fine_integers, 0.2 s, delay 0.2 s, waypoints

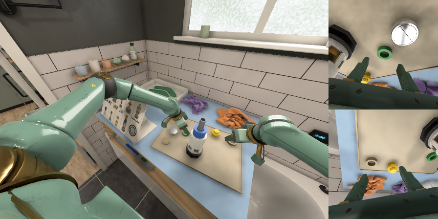R 557 -97 1015, 45 20 -87, -43 90 -2, 74. L 567 150 946, 31 -36 -88, 74 67 -2, 66. Base. Camera 122 42 1443, 68 38 -63, 49 -87 0
55694,-9684,101527,-5860,25676,1321,7354,56731,15049,94588,10768,24532,-2957,6573,0,0,0

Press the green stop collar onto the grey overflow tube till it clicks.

55729,-9693,101470,-5861,25680,1323,7354,56977,14614,92588,10757,24527,-2956,6573,35,10,6
